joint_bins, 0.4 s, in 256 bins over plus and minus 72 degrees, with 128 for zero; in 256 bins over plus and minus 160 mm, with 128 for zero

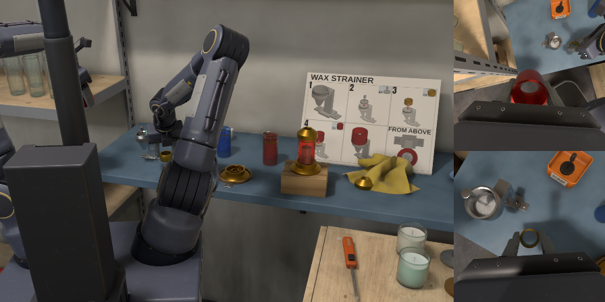R joints 0 27 22 115 118 -33 51, 486 -104 61, 43 10 -90, 23 -97 0, 40. L joints -93 10 -72 100 -14 60 165, 438 122 265, 41 -9 -91, -59 -78 -19, 58. Torso joints 515. Base. Camera -870 -295 681, 91 -1 -42, -2 -100 -3

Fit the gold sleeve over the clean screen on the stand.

124 119 142 117 150 107 113 70 128 128 128 128 128 128 128 112 128 128 128 128
